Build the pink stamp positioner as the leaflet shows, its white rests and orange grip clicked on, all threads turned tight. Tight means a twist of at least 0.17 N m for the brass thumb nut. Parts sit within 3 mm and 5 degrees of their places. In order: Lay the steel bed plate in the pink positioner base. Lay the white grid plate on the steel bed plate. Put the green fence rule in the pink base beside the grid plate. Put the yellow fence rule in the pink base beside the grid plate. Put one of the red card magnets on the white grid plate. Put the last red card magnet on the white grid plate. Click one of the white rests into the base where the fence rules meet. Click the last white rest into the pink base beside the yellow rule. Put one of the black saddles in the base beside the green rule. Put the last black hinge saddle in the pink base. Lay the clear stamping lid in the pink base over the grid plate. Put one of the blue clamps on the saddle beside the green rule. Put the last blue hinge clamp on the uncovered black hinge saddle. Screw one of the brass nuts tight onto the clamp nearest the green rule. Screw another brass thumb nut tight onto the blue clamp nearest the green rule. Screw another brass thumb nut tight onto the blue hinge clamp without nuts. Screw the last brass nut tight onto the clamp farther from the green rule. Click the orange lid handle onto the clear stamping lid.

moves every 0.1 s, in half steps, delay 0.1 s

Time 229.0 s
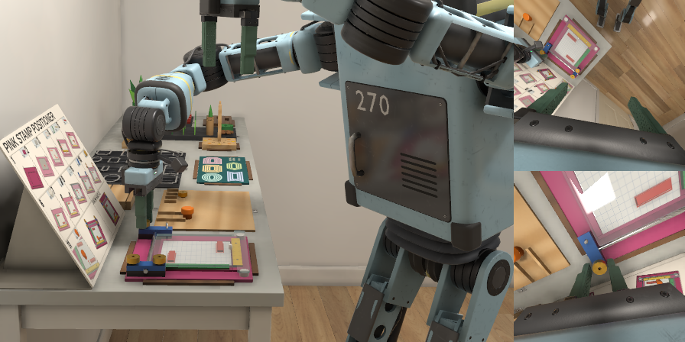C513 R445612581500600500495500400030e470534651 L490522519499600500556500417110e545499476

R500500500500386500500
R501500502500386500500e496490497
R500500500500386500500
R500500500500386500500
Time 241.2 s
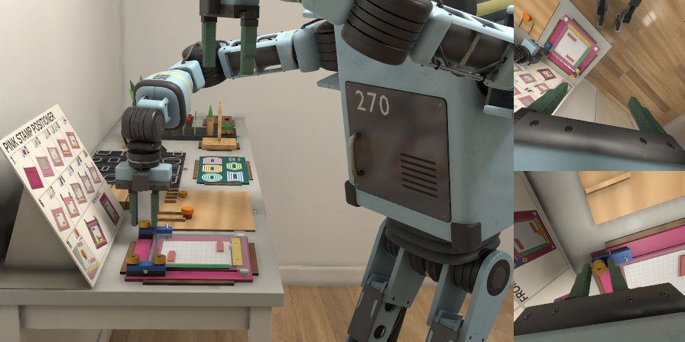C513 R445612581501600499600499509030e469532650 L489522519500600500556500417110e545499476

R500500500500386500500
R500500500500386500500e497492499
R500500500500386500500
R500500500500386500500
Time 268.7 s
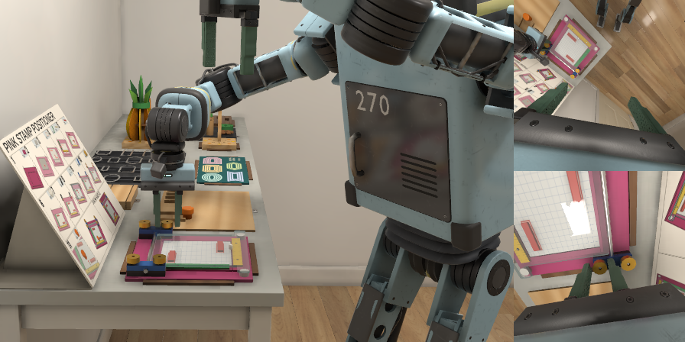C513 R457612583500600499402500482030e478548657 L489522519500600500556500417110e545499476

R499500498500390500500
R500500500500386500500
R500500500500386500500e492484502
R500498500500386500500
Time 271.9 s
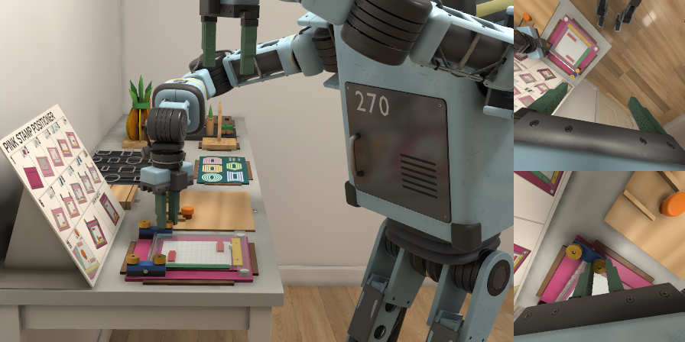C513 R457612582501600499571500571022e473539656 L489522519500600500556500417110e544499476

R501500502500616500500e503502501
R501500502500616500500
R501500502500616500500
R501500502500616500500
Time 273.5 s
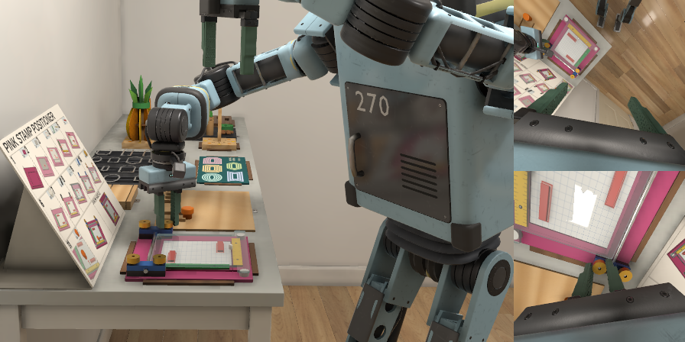C513 R457612582500600499415500448024e477547657 L489522519500600500556500417110e544499476

R501500502500554500500
R503500501500522500500
R503500501500504500504
hold
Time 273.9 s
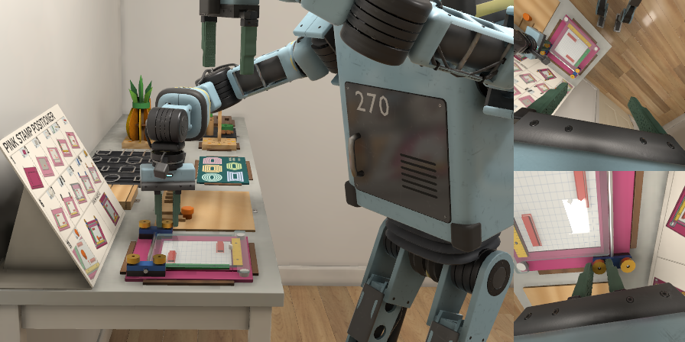C513 R457612582500600499402500479023e478548657 L489522519500600500556500417110e544499476

hold
hold
R502500499499498498510
R502500499499498498508
hold
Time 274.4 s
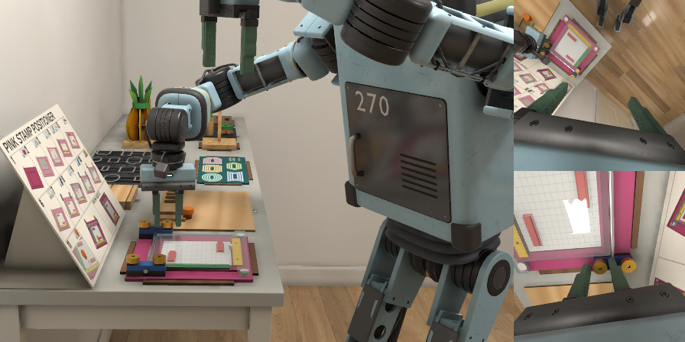C513 R457612582501600499402501478032e478548657 L490522519500600500556500417110e544499476

hold
R500496500
R500492500
R500486504501498502500
R500478509500492500500
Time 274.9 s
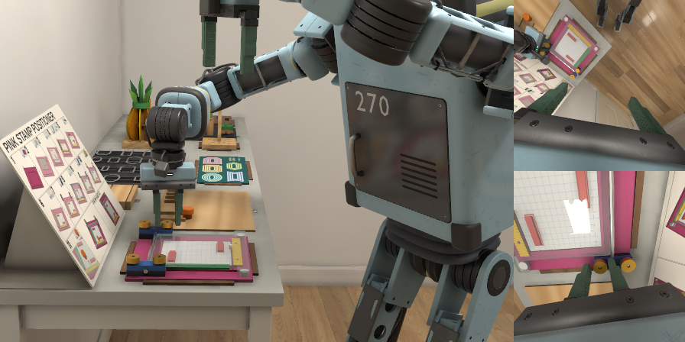C513 R457611582501600499402501478031e477548657 L489522519500600500556500417110e544499476

R504474521500478500500
R506474538500460500500
R509482558500440500508
R515490578500422500500
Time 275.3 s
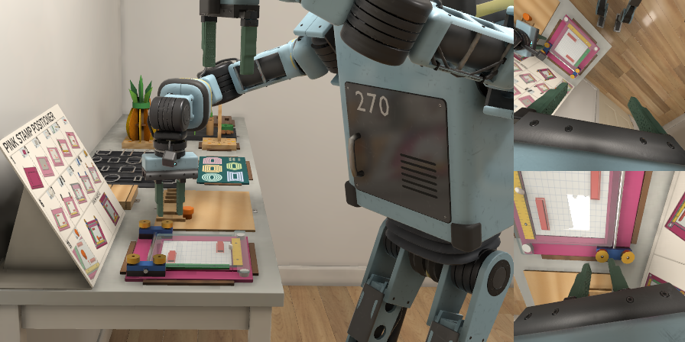C513 R458606587500600499408500462031e478544662 L489522519500600500556500417110e544499476

R518500592502412499500
R518508594502410499500
R517512586501420497500
R513514570500436500500
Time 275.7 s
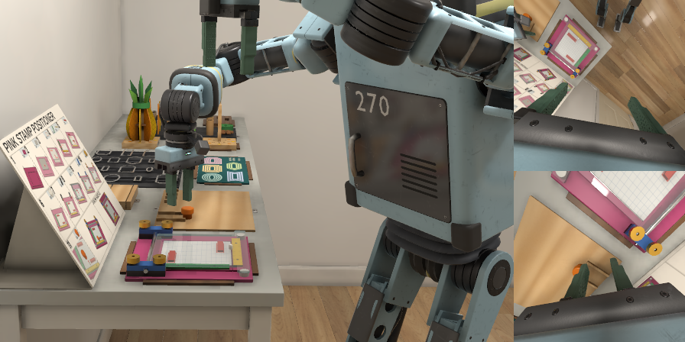C513 R461606606500600500448500415039e486532677 L490522519500600500556500417110e544499476

R509514549500456500500
R504514529502478499500
R501512515502492499500
R501508506500498500500
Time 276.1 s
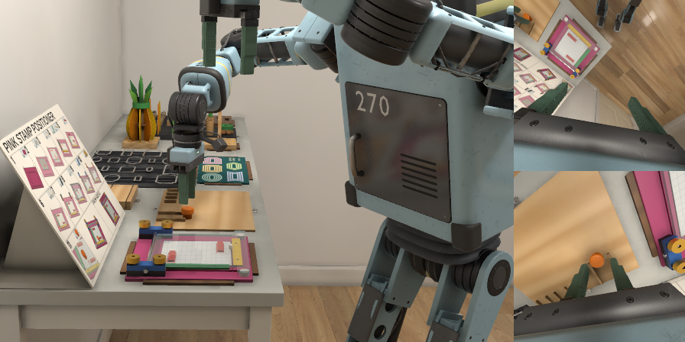C513 R463609617500600500480500402039e491525683 L490522519500600500556500417110e544499476

hold
hold
R499500498
hold
hold
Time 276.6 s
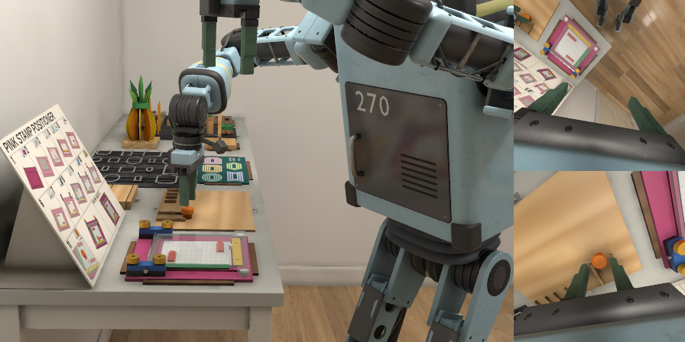C513 R463610618500600500481500402039e491525683 L490522519500600500556500417110e544499476

hold
R500504500
R500510500
R500516500
R498520501
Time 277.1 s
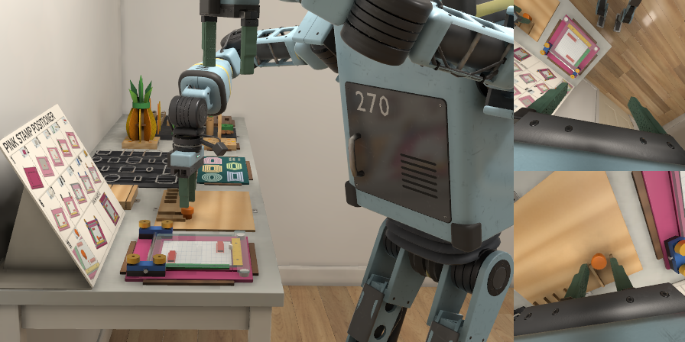C513 R463611618500600500480500402039e491525683 L490522519500600500556500417110e544499476

R500522500
R500520500
R500514500
R500508500500502500461
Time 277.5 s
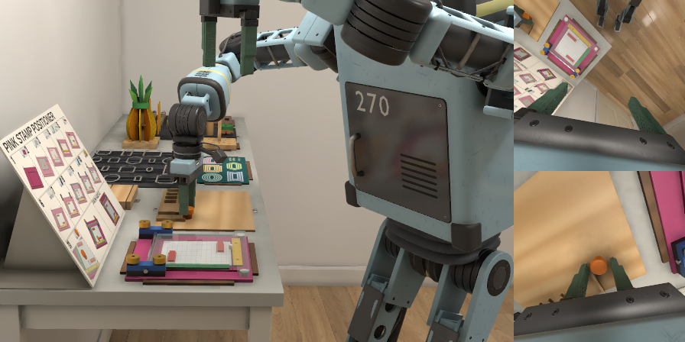C513 R463615618500600500480500402039e490527682 L489522519500600500556500417110e544499476

R500504500
hold
hold
hold
R501496502
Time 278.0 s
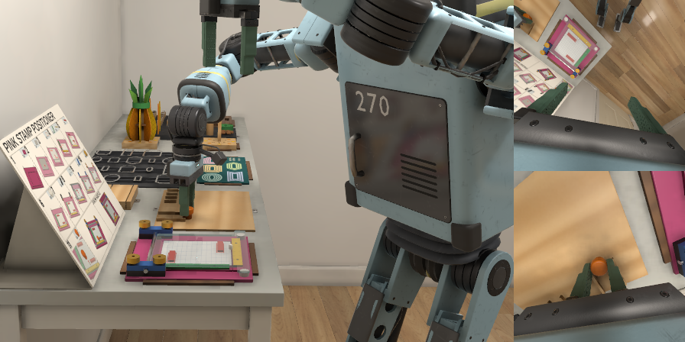C513 R463616618500600500480500402027e490528682 L490522519500600500556500417110e544499476

R500488500500498500500
R502478495500494500500
R505472488500486500500
R512468476500474500500
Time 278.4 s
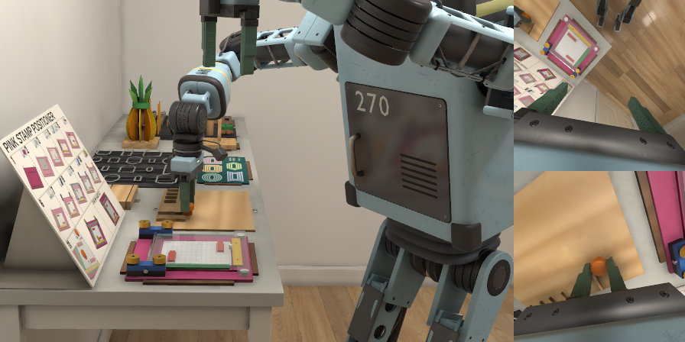C513 R463613617500600500483500401027e490527682 L489522519500600500556500417110e544499476

R520468461499462498500
R525476447499448498500
R529482438500438500500e476526470
R534486434500434500500
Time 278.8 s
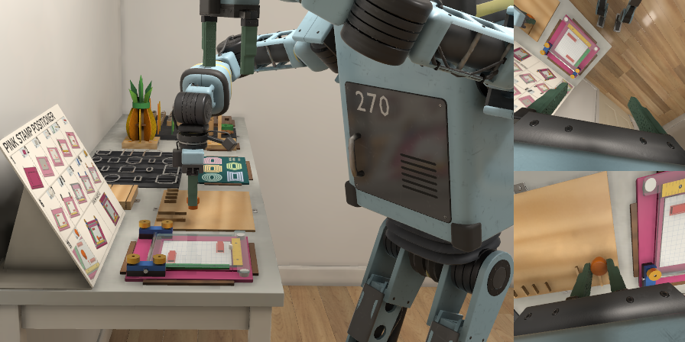C513 R468607608501600500516500401027e488529680 L490522519500600500556500417110e544499476

R534488434500434500500
R535494433499434498500
R533492432500434500500
R533492432500434500500
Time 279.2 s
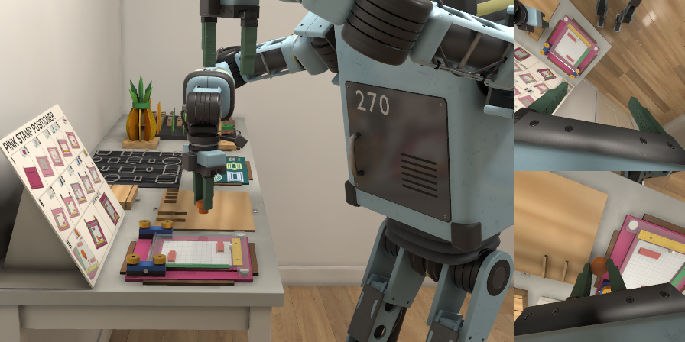C513 R475604593501600500562499422027e482537671 L489522519500600500556500417110e545499476

R533494432500434500500
R533496432500434500500
R534496434500436500500
R535498433499438498500
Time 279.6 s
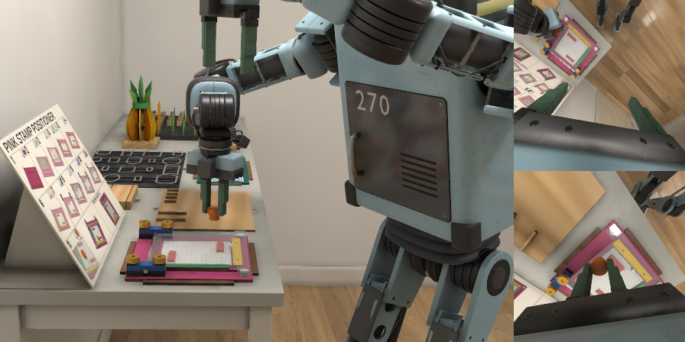C513 R483603578501600500592500461027e477545657 L490522519500600500556500417110e545499476

R533502432499440498500e478520426
R529508438498452501500
R526512449498466501500
R520514465500482500500
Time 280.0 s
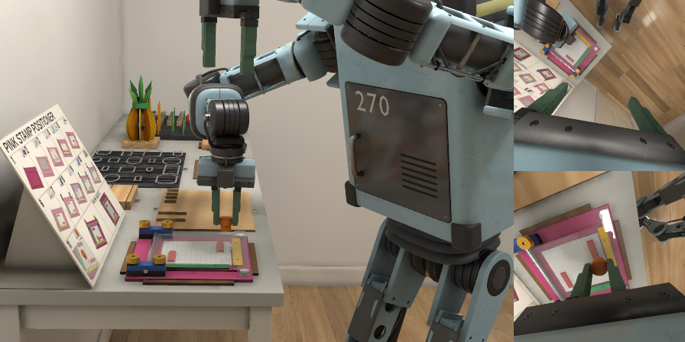C513 R490604564501600500600499500027e472550642 L489522519500600500556500417110e544499476

R512514478500492500500
R504512491
R501508497
R500504500
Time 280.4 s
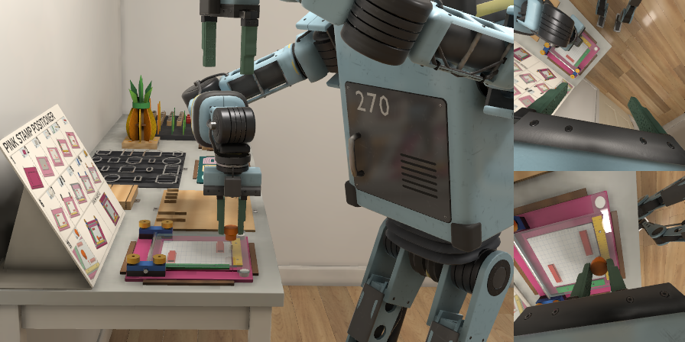C513 R492607560501600500600499507027e472553635 L490522519500600500556500417110e544499476

hold
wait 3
R501504502
R501508502
R499512503
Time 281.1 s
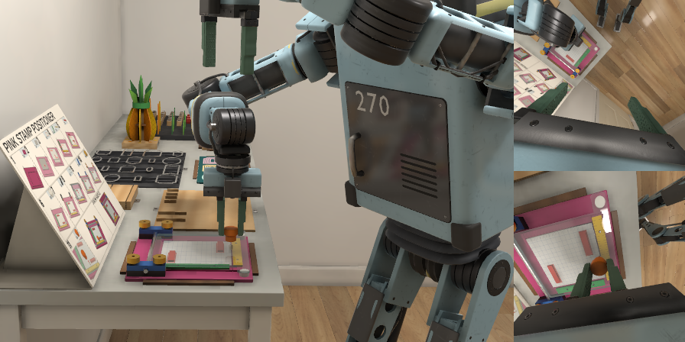C513 R492607560501600500600499506027e472553636 L489522519500600500556500417110e544499476

R499516503
R501516502
R500514500
R500510500
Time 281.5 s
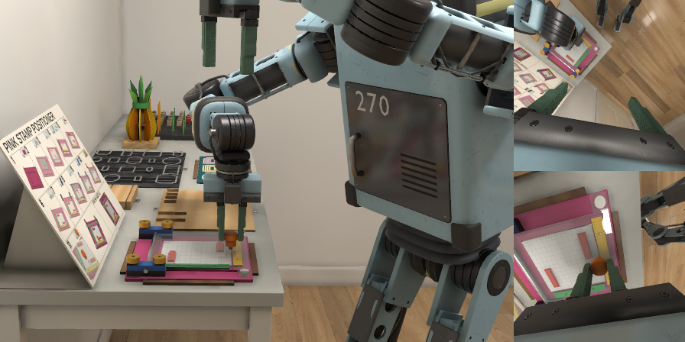C513 R492611561501600500600499506027e473554636 L490522519500600500556500417110e544499476

R500506500
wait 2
R500508500
R500512500
R500518500
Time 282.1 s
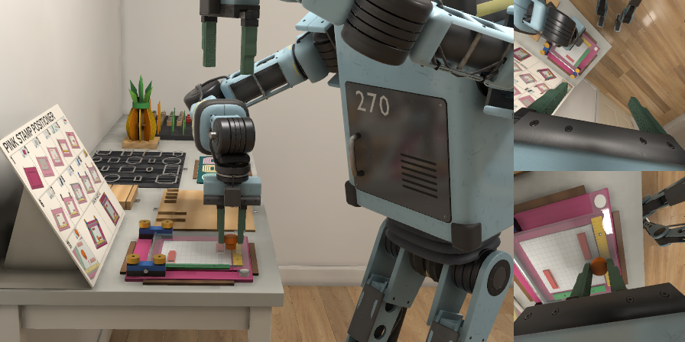C513 R492612561501600500600499506027e473555636 L490522519500600500556500417110e544499476

R501526502
R501530502
R501532502
hold
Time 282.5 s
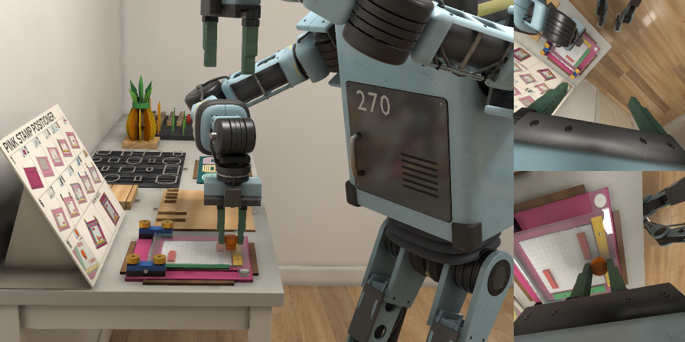C513 R492612561500600499600500506027e474555636 L490522519500600500556500417110e544499476

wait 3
R500526500
R500518500
R500508500
R500500500
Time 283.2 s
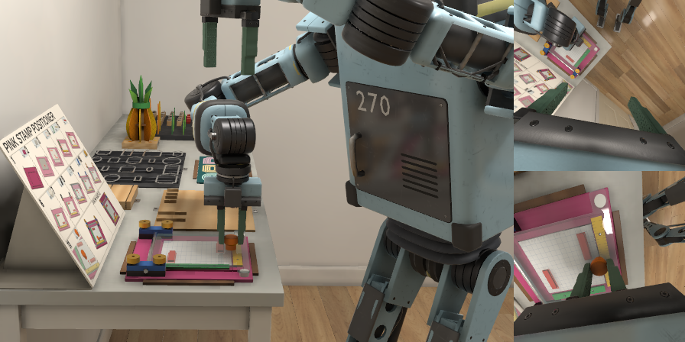C513 R492612561500600499600500507027e473555636 L490522519500600500556500417110e544499476

R500494500
R500492500
hold
hold
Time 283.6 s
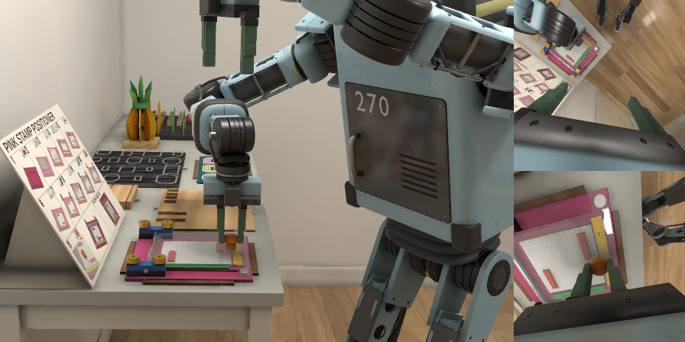C513 R492611561501600500600499506027e473555636 L489522519499600500556500417110e544499476

R500498500501500502500
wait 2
R500500500
R500502500
R501504502
R501504502501500502510
